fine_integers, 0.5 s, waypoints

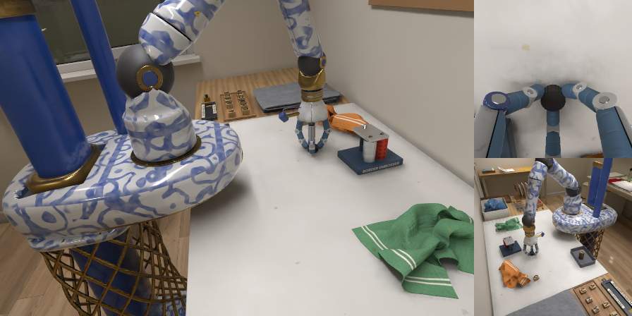R 457 166 19, 0 -1 -100, 37 93 -1, 28, tips 0 -21 147, 19 10 148, -20 11 148. Base. Camera 184 -614 463, 4 87 -49, 98 -12 -13
45746,16611,1909,5861,30834,-153,2771,0,-2141,14719,1884,1047,14792,-1952,1140,14767,0,0,0

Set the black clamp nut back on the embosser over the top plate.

47344,15573,9565,927,31348,-144,1086,0,-847,14056,184,147,13792,-221,95,13778,-5,5,0
